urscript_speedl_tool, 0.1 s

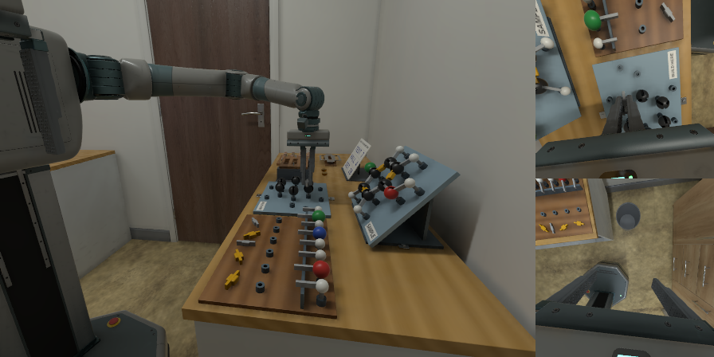R -300 49 261, 0 100 0, -42 0 -91, 128. L 126 258 814, 0 100 0, -98 0 21, 11. Base. Camera 337, -1 29 96, 100 2 0

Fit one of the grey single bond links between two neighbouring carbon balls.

speedl(in_tool([0.000, -0.004, -0.001, 0.00, 0.00, 0.00]), a=5) # right
rq_move(0) # right
speedl(in_tool([-0.134, -0.007, 0.002, 0.03, -0.06, -0.12]), a=5) # left
rq_move(239) # left
set_base([0.000, 0.000, 0.00])
